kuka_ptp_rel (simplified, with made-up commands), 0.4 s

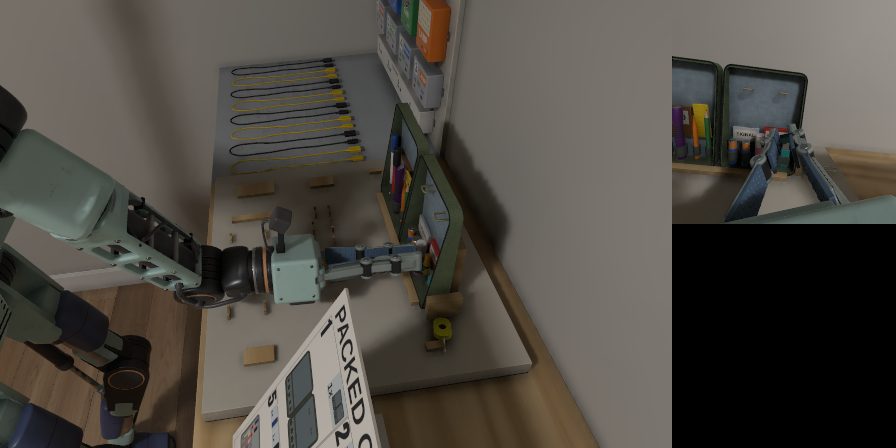R joints 44 68 29 115 -27 -75 134, 684 -117 117, 100 -2 -4, -1 -93 38, 17. Torso joints 409. Base. Camera 538 -569 618, 8 73 -68, 99 -15 -4

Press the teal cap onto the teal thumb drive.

PTP_REL {A1 -1.02, A2 2.09, A3 -0.11, A4 -3.15, A5 -0.38, A6 0.28, A7 0.00}
GRIP(10.9)
